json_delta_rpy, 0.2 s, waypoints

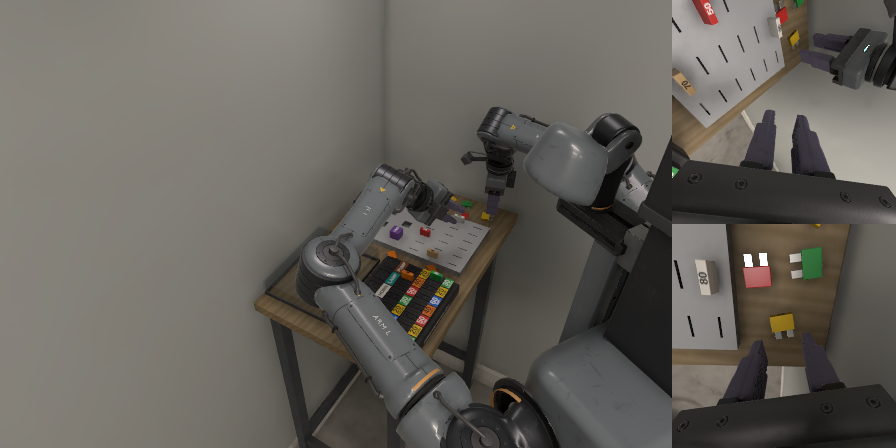R 670 -312 54, 3 -4 -100, 70 -71 4, 40. L 591 -119 155, 0 -76 -65, 0 -65 76, 22. Base. Camera -190 503 948, 72 -28 -64, -42 -91 -7

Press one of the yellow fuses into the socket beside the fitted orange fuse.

{"right": {"position": {"x": 0.2, "y": -0.3, "z": 0.1}}, "left": {"position": {"x": 0.0, "y": -0.3, "z": -0.4}, "rotation": {"roll": -0.1, "pitch": 0.0, "yaw": 0.1}}, "base": {"forward": 0.1, "left": -0.1, "turn_left": 0.0}}
